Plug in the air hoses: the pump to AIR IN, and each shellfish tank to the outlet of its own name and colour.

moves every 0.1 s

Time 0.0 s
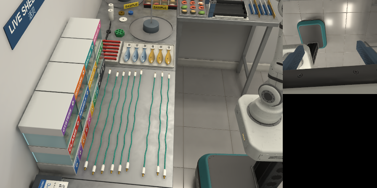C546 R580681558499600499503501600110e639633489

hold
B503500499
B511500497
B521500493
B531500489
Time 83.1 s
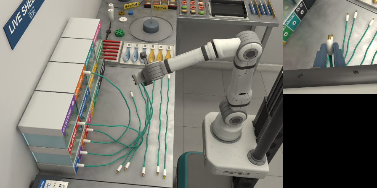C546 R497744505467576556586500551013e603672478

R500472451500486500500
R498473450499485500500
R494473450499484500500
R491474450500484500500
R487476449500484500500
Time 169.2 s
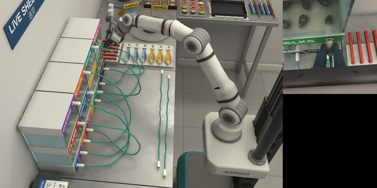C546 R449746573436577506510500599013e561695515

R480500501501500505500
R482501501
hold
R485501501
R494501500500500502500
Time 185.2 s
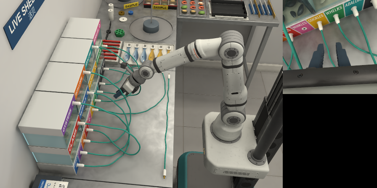C546 R472761496435576505532521592024e591674481

R548474497502517498500
R548475499502518498500
R548477502503519498500
R546480504503519497500
R544484508503519497500
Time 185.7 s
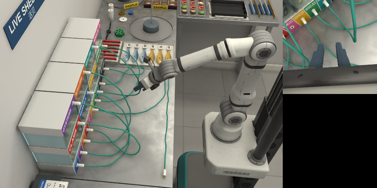C546 R498748496444578529561516578024e618672478

R543487512503519497500
R542492517503519497500
R540496522503519497500
R537502530503519496500
R534507537503518496500
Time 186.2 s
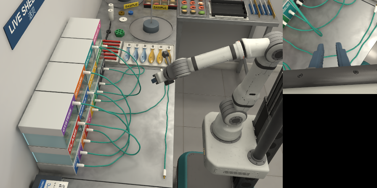C546 R520745506461578549584509553024e631673478

R529514543502517496500
R525519547502515497500
R518523549502512497500
R513525548502510498500
R509528548501508498500
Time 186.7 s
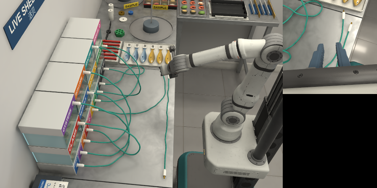C546 R532755531479578559595503530024e626672475

R506529548501507498500
R503530547501506499500
R501531546501504499500
R500531546501503499500
R498532545501503500500
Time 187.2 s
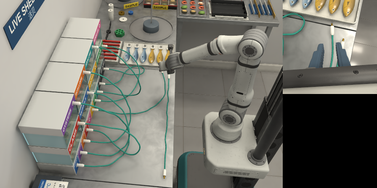C546 R534771556487577562598500521024e607672482

R496531539
R495526531
R497516518
hold
hold
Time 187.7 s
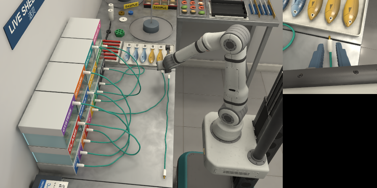C546 R533782569488577563598500519024e595674492

hold
R498510505500501500500
R497519510
R498523509
R500520503
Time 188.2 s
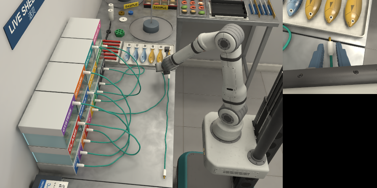C546 R532788572488577563598500518024e589676496

R500512500500501500500
R500505500
R500502500
hold
hold
R500500500500500500476
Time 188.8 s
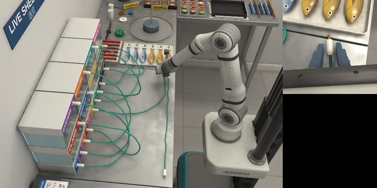C546 R532791572489577563598500517024e587677498

hold
hold
hold
hold
hold
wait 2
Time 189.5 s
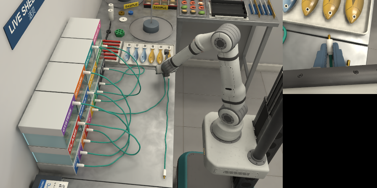C546 R532791572489576563598500517012e587677498

R500488495500496499500
R500475488501492497500
R499466476502487495500
R497464467503484494500
R496463461503483493500
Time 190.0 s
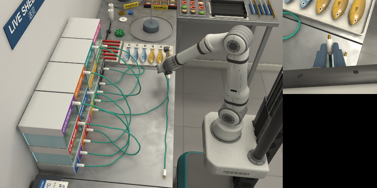C546 R531779563482576563594493534013e599673487

R495464458503483493500
R493467456504484493500
R492468454504485493500
R490469454505485493500
R488470454505486493500
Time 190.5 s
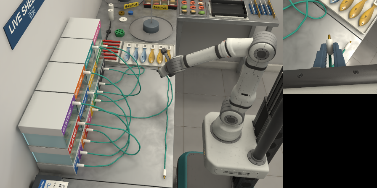C546 R528761539474574562578478559013e619672476

R485472454505486493500
R483472454506486493500
R481473454507487493500
R477474454508487493500
R472476457508487493500
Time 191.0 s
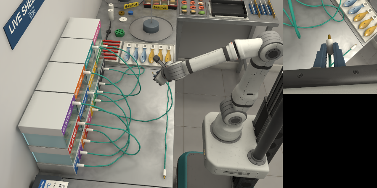C546 R519746514468570563557461572012e624672478

R467477460509486493500
R461480466511486493500
R456485474511486494500
R450492488511486495500
R448497502511486496500
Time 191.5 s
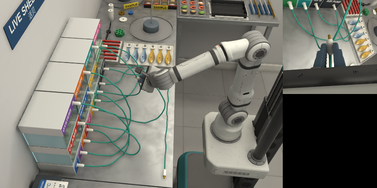C546 R497737499459563567531441574012e607672477

R448503515510486497500
R451508525509488498500
R455512532507490499500
R458514536506491499500
R462515539505491500500
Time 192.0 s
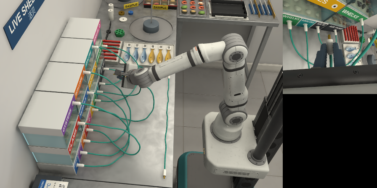C546 R471741512448555566513429569012e587675477

R464515540504492500500
R467514536502494500500
R472512529502496501500
R484507517501498501500
hold
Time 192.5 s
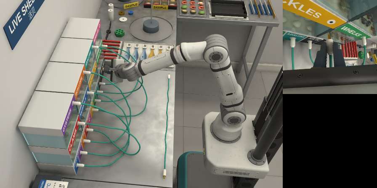C546 R456748528442551563507426567012e574679482

R501499501
hold
hold
R493497501
R486495502
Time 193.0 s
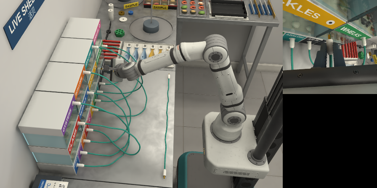C546 R455747528442551563507426567012e573680482

R484497503
R488498502
R491498501
R491500500
R489500501500499501500
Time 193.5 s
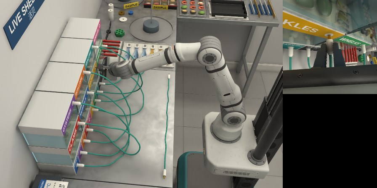C546 R448746529442552563507426567012e568682483

R488500501
R484500502500497502500
R481500502501497503500
R480500502501497503500
R482500502
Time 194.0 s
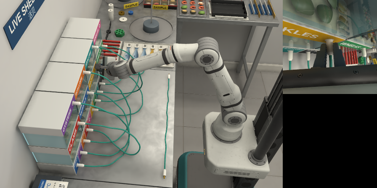C546 R446746529442551563507426567013e565684483

hold
R485500502
R493500501500498501500
R501500500500499500500
R502500500
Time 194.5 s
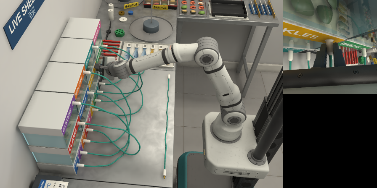C546 R445746529442551563507426567013e566683483

R502500499500500500500
hold
hold
R500500500
R498500500500500500512
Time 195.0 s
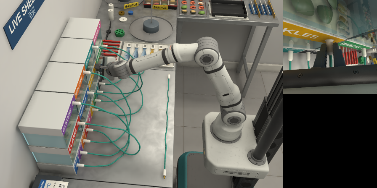C546 R445746529442551563507426567012e566683483

hold
R499500500
hold
hold
R501499500
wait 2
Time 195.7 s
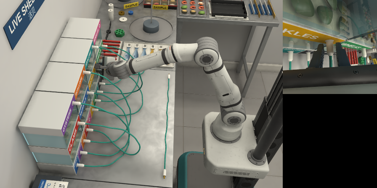C546 R445746529441551563507426567024e566683483

hold
R503494492
R509487485
R519484479499498500500
R529486478498495500500
